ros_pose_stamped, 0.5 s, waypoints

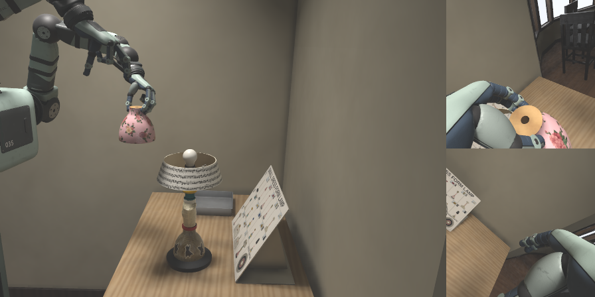R 532 -186 1384, 0 0 -100, 100 0 0, 81, tips 13 -11 103, 20 89 104, 5 90 105, -9 33 56. L 511 39 1262, -10 -52 -85, -98 18 0, 37, tips 12 -13 104, 19 -62 105, 5 -63 105, -8 -36 47. Base. Camera 933 -997 1457, -14 95 -27, 99 16 3
right_pose: {position: {x: 0.5317, y: -0.1859, z: 1.3844}, orientation: {x: -0.707, y: -0.707, z: 0.000, w: 0.002}}
right_gripper: {position: 0.0806}
right_thumb: {thumb_x: 0.0126, thumb_y: -0.0106, thumb_z: 0.1032}
right_index: {index_x: 0.0198, index_y: 0.0889, index_z: 0.1043}
right_middle: {middle_x: 0.0052, middle_y: 0.0896, middle_z: 0.1053}
right_ring: {ring_x: -0.0086, ring_y: 0.0335, ring_z: 0.0555}
left_pose: {position: {x: 0.5110, y: 0.0394, z: 1.2622}, orientation: {x: 0.617, y: -0.738, z: 0.174, w: 0.211}}
left_gripper: {position: 0.0372}
left_thumb: {thumb_x: 0.0124, thumb_y: -0.0128, thumb_z: 0.1043}
left_index: {index_x: 0.0194, index_y: -0.0618, index_z: 0.1050}
left_middle: {middle_x: 0.0047, middle_y: -0.0635, middle_z: 0.1055}
left_ring: {ring_x: -0.0084, ring_y: -0.0358, ring_z: 0.0469}
base: {forward: 0.0000, left: 0.0000, turn_left: 0.000}

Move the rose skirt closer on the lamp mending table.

right_pose: {position: {x: 0.5314, y: -0.1857, z: 1.3847}, orientation: {x: -0.707, y: -0.707, z: 0.001, w: 0.002}}
right_thumb: {thumb_x: 0.0125, thumb_y: -0.0103, thumb_z: 0.1033}
right_index: {index_x: 0.0199, index_y: 0.0890, index_z: 0.1043}
right_middle: {middle_x: 0.0053, middle_y: 0.0896, middle_z: 0.1053}
right_ring: {ring_x: -0.0086, ring_y: 0.0335, ring_z: 0.0554}
left_pose: {position: {x: 0.5342, y: -0.0434, z: 1.1817}, orientation: {x: 0.616, y: -0.740, z: 0.173, w: 0.205}}
left_gripper: {position: 0.0224}
left_thumb: {thumb_x: 0.0142, thumb_y: -0.0348, thumb_z: 0.0993}
left_index: {index_x: 0.0185, index_y: -0.0512, index_z: 0.1030}
left_middle: {middle_x: 0.0052, middle_y: -0.0519, middle_z: 0.1023}
left_ring: {ring_x: -0.0084, ring_y: -0.0358, ring_z: 0.0468}
base: {forward: -0.0001, left: -0.0001, turn_left: 0.000}
